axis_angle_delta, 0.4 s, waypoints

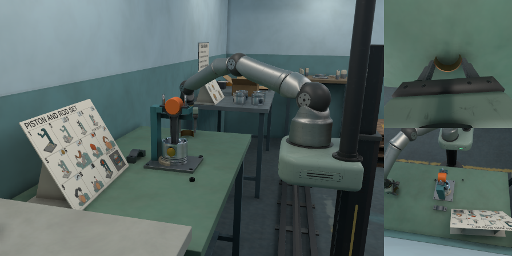R 617 -408 813, 0 -1 -100, 97 23 -1, 67. Camera 128 1315 1269, 25 -94 -24, -96 -26 1

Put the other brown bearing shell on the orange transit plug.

position: -0.7 3.8 5.9; rotation: 0.42 0.08 -0.90 26.0; gripper: 5.7
